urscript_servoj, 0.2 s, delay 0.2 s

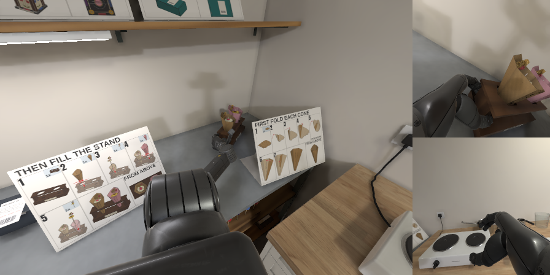R joints 85 109 -77 123 140 -25 1, 380 -337 373, 35 74 -58, 91 -10 41, 63, tips 15 8 125, 24 85 125, 6 85 125, -10 41 66, -22 39 60. L joints -2 29 37 79 -37 -53 143, 303 792 50, 64 66 -41, 72 -70 0, 55, tips 15 -8 124, 24 -78 125, 7 -78 125, -10 -43 56, -22 -42 51. Torso joints 357. Base. Head 75 36. Camera 14 85 615, 20 78 -59, 97 -25 -1
servoj([1.4834, 1.8937, -1.3464, 2.1489, 2.4456, -0.4377, 0.0127]) # right
rq_move(89) # right
set_thumb([0.015, 0.008, 0.125]) # right
set_index([0.024, 0.085, 0.125]) # right
set_middle([0.006, 0.085, 0.125]) # right
set_ring([-0.010, 0.041, 0.066]) # right
set_little([-0.022, 0.039, 0.060]) # right
servoj([-0.0335, 0.5138, 0.6439, 1.3710, -0.6441, -0.9190, 2.4922]) # left
rq_move(109) # left
set_thumb([0.015, -0.008, 0.124]) # left
set_index([0.024, -0.078, 0.125]) # left
set_middle([0.007, -0.078, 0.125]) # left
set_ring([-0.010, -0.043, 0.056]) # left
set_little([-0.022, -0.042, 0.051]) # left
set_torso([0.357])
set_base([0.000, 0.000, 0.0000])
set_head([1.3159, 0.6336])

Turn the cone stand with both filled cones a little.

servoj([1.4826, 1.8931, -1.3459, 2.1490, 2.4447, -0.4372, 0.0136]) # right
set_thumb([0.016, 0.007, 0.125]) # right
set_middle([0.006, 0.086, 0.125]) # right
set_little([-0.021, 0.039, 0.059]) # right
servoj([-0.0483, 0.5360, 0.6532, 1.3508, -0.6037, -0.8695, 2.4741]) # left
rq_move(148) # left
set_thumb([0.016, -0.025, 0.123]) # left
set_index([0.023, -0.070, 0.124]) # left
set_middle([0.007, -0.072, 0.123]) # left
set_ring([-0.010, -0.043, 0.055]) # left
set_base([0.000, 0.000, -0.0001])
